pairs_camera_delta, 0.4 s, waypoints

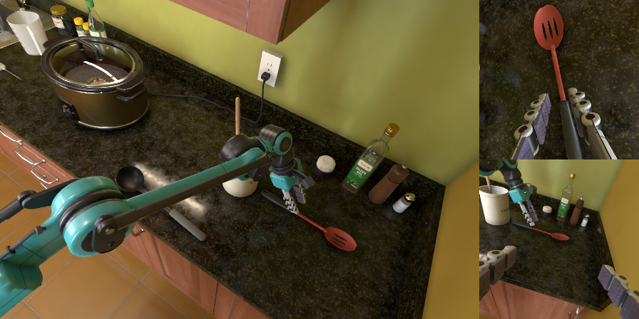R 141 339 458, 37 -38 85, 90 38 -22, 116. L 175 132 856, 34 70 62, -58 68 -45, 30. Camera 793, 10 -62 -77

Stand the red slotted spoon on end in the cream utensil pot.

R: position x=+0 y=+0 z=+0 rotation rx=+0.0 ry=+0.1 rz=+0.0 | L: position x=+3 y=+16 z=+14 rotation rx=-0.1 ry=+0.1 rz=+0.0 grip=-6
